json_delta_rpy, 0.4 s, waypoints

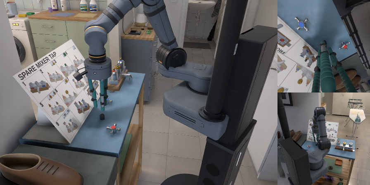R 340 341 68, 1 1 -100, -79 -62 -1, 31. Base. Camera -286 796 563, 58 -64 -50, -73 -68 2

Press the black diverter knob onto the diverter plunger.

{"arm": {"position": {"x": -4.4, "y": 5.0, "z": -1.9}, "rotation": {"roll": -0.1, "pitch": 0.4, "yaw": 0.1}}, "base": {"forward": 0.1, "left": 0.0, "turn_left": 0.0}}
